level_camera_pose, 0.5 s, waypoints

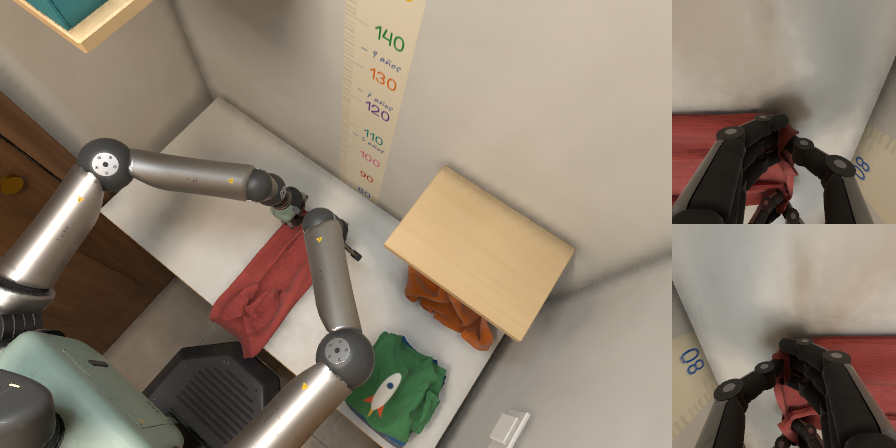R 9 1134 387, 10 97 24, -60 25 -76, 1, tips 0 -7 143, 23 4 144, 0 12 147, -23 5 145. L -99 1133 464, 21 97 16, 60 -25 76, 1, tips 0 7 142, 23 -4 144, 0 -12 147, -23 -6 144. Base. Camera 1176, 1 94 35, 100 -1 0
R502783347510597524440525424001t500500500i500500500m500500500r500500500 L475783366521597516560475576001t500500500i500500500m500500500r500500500 B500500500

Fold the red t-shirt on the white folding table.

R502775347517593533441536428000t500507497m500492497r500498499 L475774366529593524557463573000t500493497i500499500m500508497r500501500
